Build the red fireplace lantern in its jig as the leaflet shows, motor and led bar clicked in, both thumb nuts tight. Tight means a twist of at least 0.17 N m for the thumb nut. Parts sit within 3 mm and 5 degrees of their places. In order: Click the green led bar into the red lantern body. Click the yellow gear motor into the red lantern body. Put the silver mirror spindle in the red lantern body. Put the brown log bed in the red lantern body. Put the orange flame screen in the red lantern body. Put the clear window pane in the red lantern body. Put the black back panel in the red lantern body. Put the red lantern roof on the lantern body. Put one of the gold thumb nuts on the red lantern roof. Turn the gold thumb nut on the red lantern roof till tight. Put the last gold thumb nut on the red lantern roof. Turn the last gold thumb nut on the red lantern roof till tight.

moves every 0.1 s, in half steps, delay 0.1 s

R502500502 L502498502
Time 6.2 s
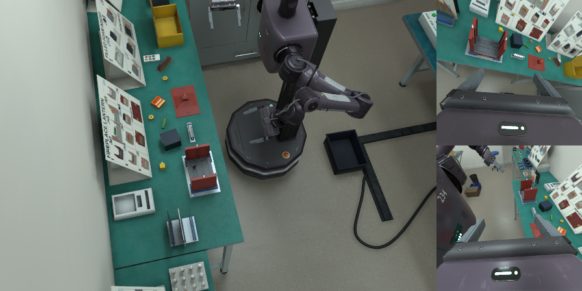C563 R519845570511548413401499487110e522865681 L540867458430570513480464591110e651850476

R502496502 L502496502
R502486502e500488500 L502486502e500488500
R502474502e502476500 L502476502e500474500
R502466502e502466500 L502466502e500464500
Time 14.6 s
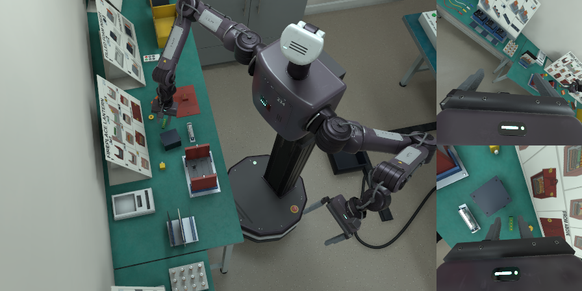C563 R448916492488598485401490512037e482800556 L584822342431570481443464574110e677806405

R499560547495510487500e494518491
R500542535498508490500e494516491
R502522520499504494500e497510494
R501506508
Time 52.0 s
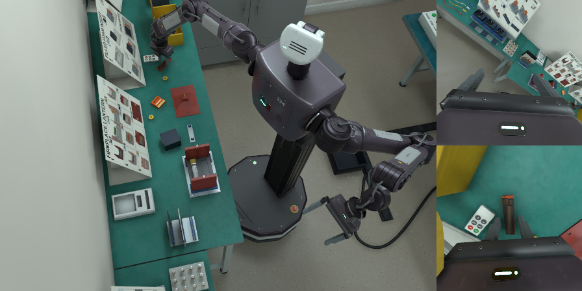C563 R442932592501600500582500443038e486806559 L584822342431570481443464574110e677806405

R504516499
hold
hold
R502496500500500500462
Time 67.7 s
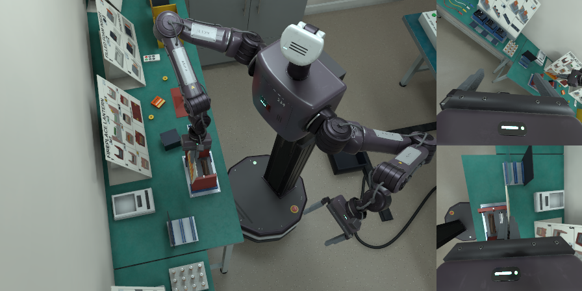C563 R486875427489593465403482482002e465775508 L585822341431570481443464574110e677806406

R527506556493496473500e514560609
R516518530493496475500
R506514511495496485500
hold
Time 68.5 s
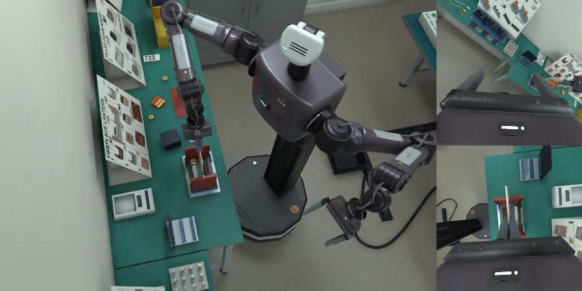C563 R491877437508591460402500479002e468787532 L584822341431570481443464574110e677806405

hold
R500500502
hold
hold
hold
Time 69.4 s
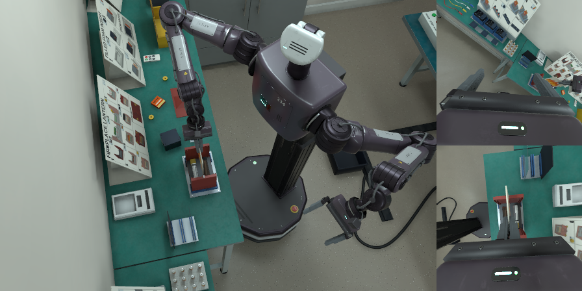C563 R491878437508593463402500479002e467787530 L585822342431570481443464574110e677806405

R502514498
R502510502502500502500
R503504504
R502502502
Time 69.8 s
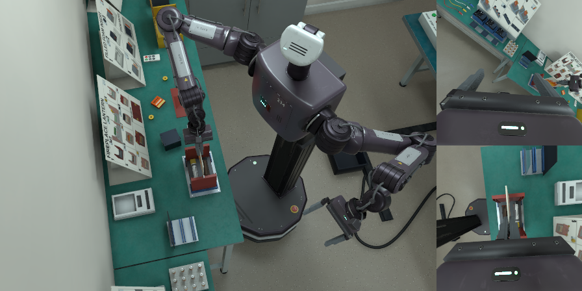C563 R491881435507594467402500479002e465786524 L584822341431570481443464574110e677806405

R502500500
R500500500498500498500
R500502502496500499500
R501506506491500498500
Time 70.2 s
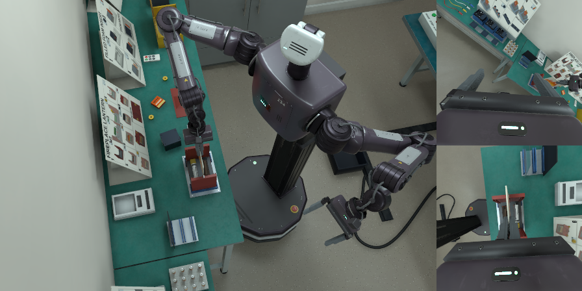C563 R491882435507594466402500479002e465786524 L584822341431570481443464574110e677806405

R500506510487500498500
R500506510489500498500
R499506506
R501506504
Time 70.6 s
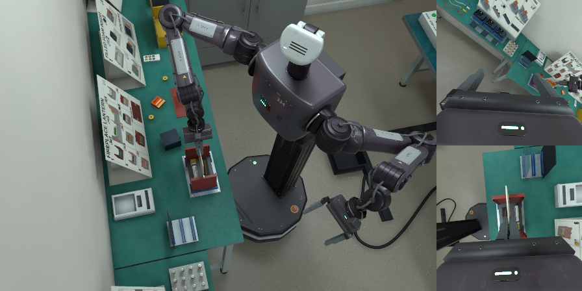C563 R491883437509591460402500479002e466789530 L584822342431570481443464574110e677806405

Re500508500
hold
hold
R501520504
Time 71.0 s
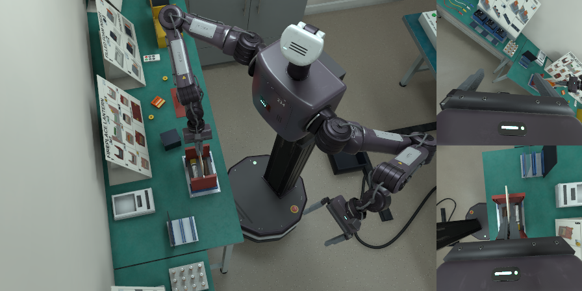C563 R491884437509591460402500479002e466791531 L584822341431570481443464574110e677806405

R501546504
R500560502
R500562502e494540487 Le499500496
R500562502e498542488
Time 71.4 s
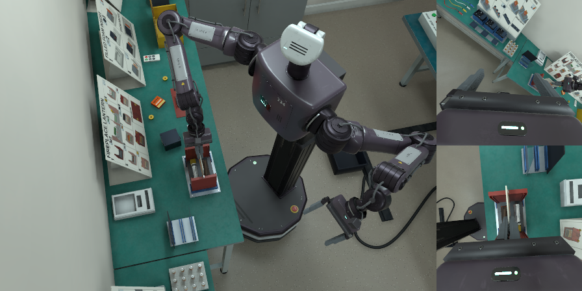C563 R491895437509591460402500479002e465795528 L584822341431570481443464574110e677806405

R501558504
R501546504
R501532504
R500520502
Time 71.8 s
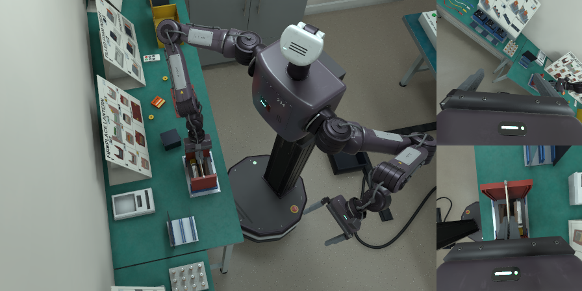C563 R491907437509591460402501479002e465802525 L584822341431570481443464574110e677806405

R500514502
hold
hold
R502500502
hold
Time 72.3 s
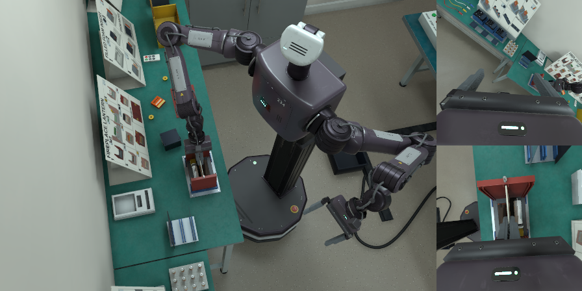C563 R491909437509591460402500479002e464804524 L584822341431570481443464574110e677806405

hold
R500500502500500500514
R500500502500500500511
hold
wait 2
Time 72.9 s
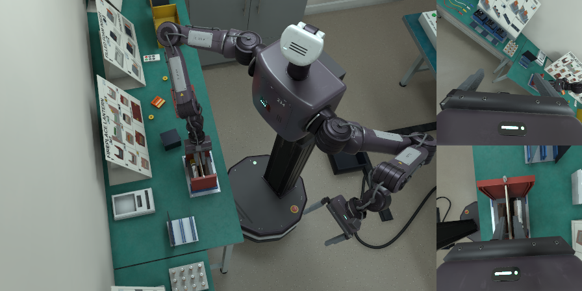C563 R491909437509591460402500479016e464804524 L584822341431570481443464574110e677806405

hold
hold
hold
R500476502 L481514506494508489460
R499452504502502502500 L458532506487518476460
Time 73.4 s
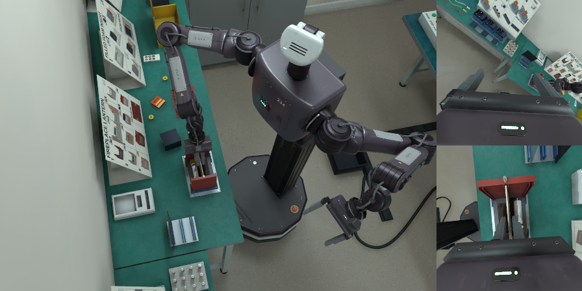C563 R491909437509591460402500479013e464804524 L584822341431570481443464574110e677806405

R490434512510514512500 L438546505484528466460
R478424524519528525500 L426554506481532461500e464424381
R460434548522536533500 L420556507479536461460e443430366
R442456574520540533500 L420556509480538467460e422456366
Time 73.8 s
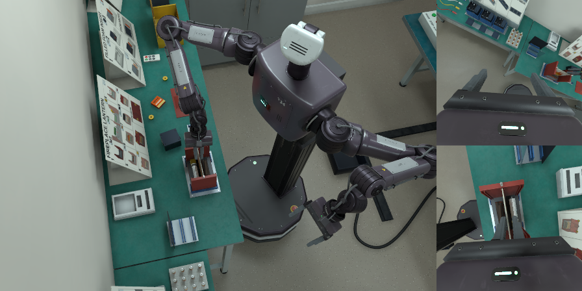C563 R488896440496594467401492490013e464797525 L571832342447583484453487587090e673794385

R437482587515538526500 L419554511481540475460
R436502593509532515500 L417554513484542481465
R437512597505528507500e537518593 L415552516485542484500
R437516597505528505500e546524593 L415552516487544486500
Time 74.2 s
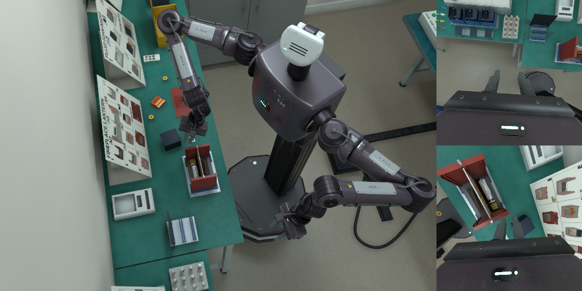C563 R475890456472594482405474515013e467794531 L553845343460591487482506598033e653791357

R438516593503528504500e553520588 L418554517490544490500
R439516590503528504500e555512577 L418558517490544492500
R441514590501528504500e557510569 L422560520491546494500e406532466
R441514590500526502500 L423560522491546496500e412514476
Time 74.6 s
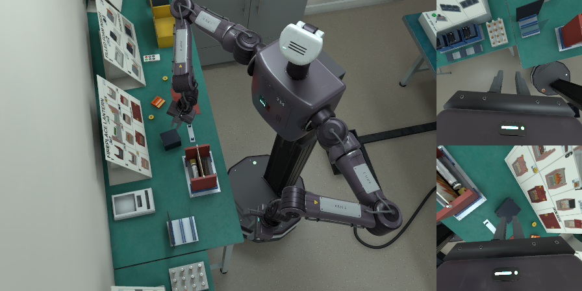C563 R461894477466594491411471534013e479798552 L534858347465593492517515597026e629802343

R441514588500526500500 L423558524491546496500e413514481
R441514588498526502500 L423558526493546495500e412520488
R441516588498526502500 L426564530495546497500
R443514588498526500500 L429562533499546496500
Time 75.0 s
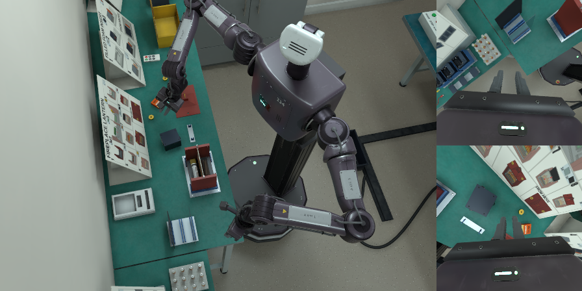C563 R447898497464593498420470552013e492800564 L516872352468595499551519584026e610807339

R446512581499524504500 L432562537503548495500
R451510574501522508500 L434564539509548496500
R462506558501518506500 L437566542513548495500
R476502537499512504500 L439564546517548495500e396510529
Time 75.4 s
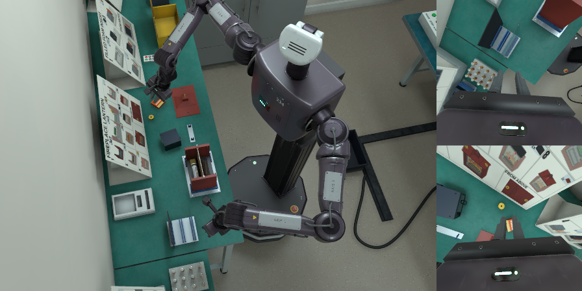C563 R435901515462592504432469566013e498801568 L499886361474596513579514560026e591813340

R491500518501506504500 L443558545521546494500e385490537
R499500506 L450550538521542494500e385484550
L464538525515532495500e404486552
L476524515510520498500e429488544
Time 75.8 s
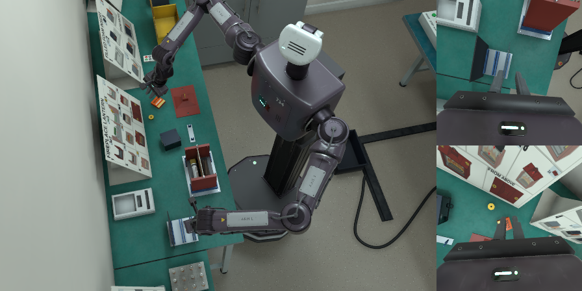C563 R431902521460592507436467570013e499801569 L486900371487593535596502529026e566813349

R506496499 L491510508504510499500
hold
hold
hold
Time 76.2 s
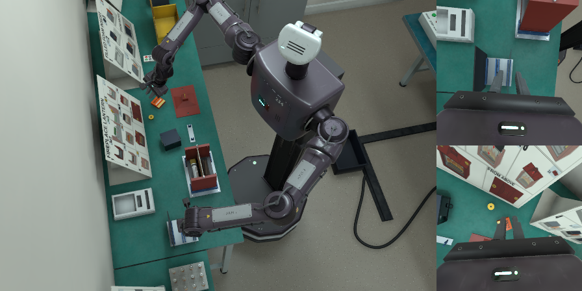C563 R431902521460592507436467570013e499801569 L482903373492592540598500520026e558811354

hold
hold
hold
hold
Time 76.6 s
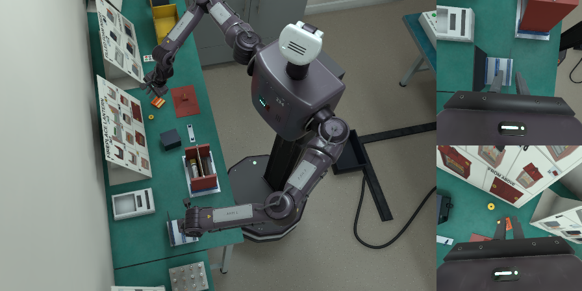C563 R431902520460592507436467570013e499801569 L482903373492592539598500520026e558811354

R506496499 L506498501
R506496497 L508496501
R506496497
hold
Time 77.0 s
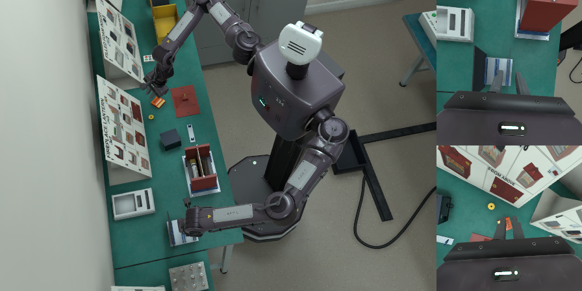C563 R431902520460592507436467570013e499801569 L483903373492592539598500520026e558811354

hold
L504516499
L506532499502498502500e489506508
L506538499e483502509
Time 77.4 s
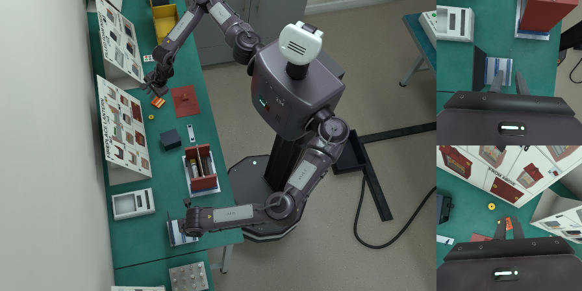C563 R431901520460592507436467570013e499801569 L483905373492592539598500520026e558812354

L504534497e482506513
R502498500 L504530499e482508513
L504526501e486504513
L502514502
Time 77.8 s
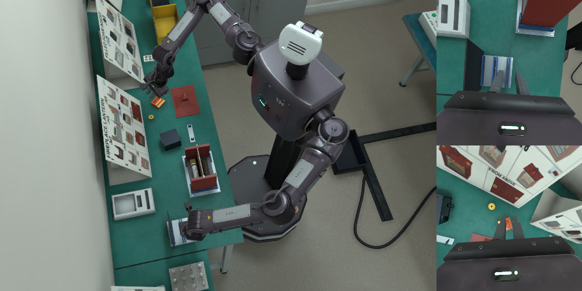C563 R431902520460592507436467570013e499801569 L483913373492591540598500521026e556812356

hold
hold
L506498499500500500474
hold
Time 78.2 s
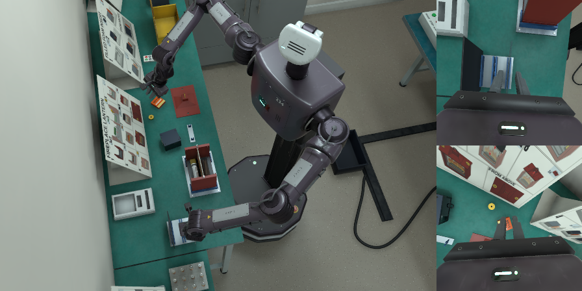C563 R431902520460592507436467570013e499801569 L483915373491591540598500521026e555813357

hold
hold
hold
hold
hold
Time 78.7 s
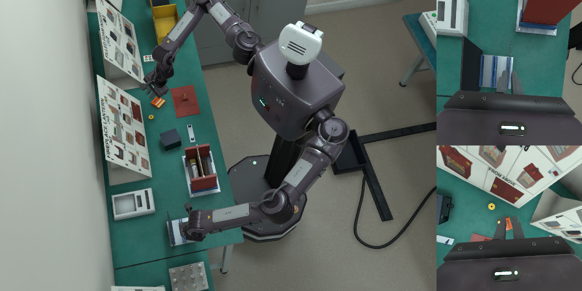C563 R431902520460592507436467570013e499801569 L483915373491591540598500521003e555813357

hold
hold
hold
L504480501
L504460501496500501500
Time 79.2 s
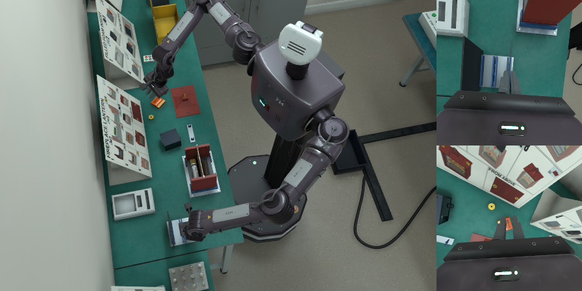C563 R431902520460592507436467570013e499801569 L483915373491591540598500521002e555813357

L505454505481498510500
L505450513467494520500e553474458
Re491498496 L507436529464492525500
L512422543466494525500
